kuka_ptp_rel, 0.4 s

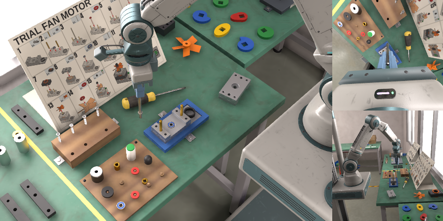R joints -16 30 27 106 -18 48 -8, 451 297 189, 0 1 -100, 86 -51 0, 7. Torso joints 556. Base. Camera -168 802 1117, 45 -43 -78, -69 -72 0

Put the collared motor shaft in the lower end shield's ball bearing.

PTP_REL {A1 3.81, A2 -4.56, A3 -0.53, A4 13.59, A5 -0.12, A6 -9.36, A7 -1.38}
GRIP(0.3)
